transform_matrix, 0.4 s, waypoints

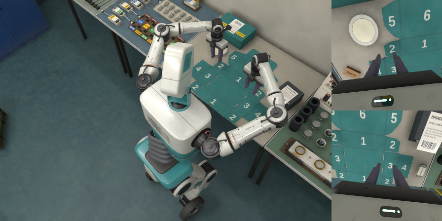R 498 -82 117, -1 5 -100, 2 -100 -5, 45. L 550 232 63, 0 -6 -100, 4 -100 6, 45. Base. Camera -377 -614 1556, 27 44 -86, 77 -63 -9
right matrix: 1.000 0.023 -0.010 0.498 0.023 -0.999 0.049 -0.082 -0.009 -0.050 -0.999 0.117; gripper: 0.045
left matrix: 0.999 0.044 -0.002 0.550 0.044 -0.997 -0.057 0.232 -0.004 0.056 -0.998 0.063; gripper: 0.045
base: 0.000 0.000 0.000

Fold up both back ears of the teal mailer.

right matrix: 0.999 0.035 -0.001 0.561 0.035 -0.997 0.070 -0.110 0.001 -0.070 -0.998 0.055
left matrix: 0.999 0.043 0.002 0.553 0.044 -0.996 -0.076 0.229 -0.001 0.076 -0.997 0.022
